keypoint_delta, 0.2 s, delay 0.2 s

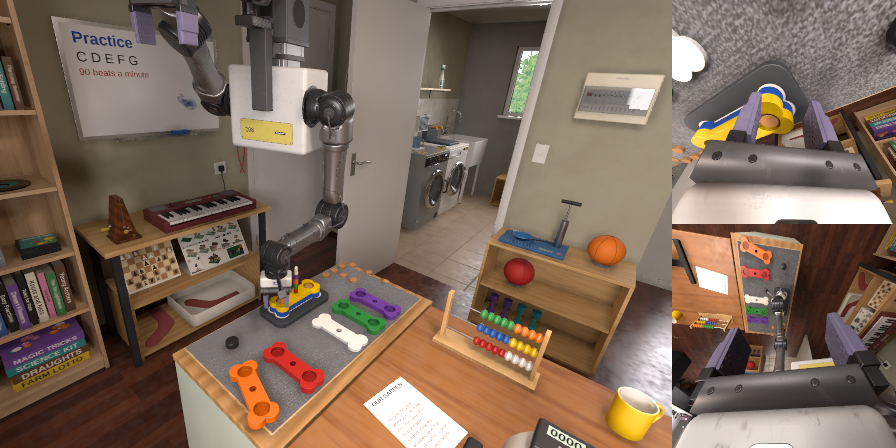R -321 -55 723, 0 100 0, -93 0 38, 94. L -153 666 912, 0 100 0, -99 0 -14, 52. Base. Camera 763, 2 39 92, 100 -6 0

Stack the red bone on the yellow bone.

R500500500 L504509450476500464526500534 B500500500
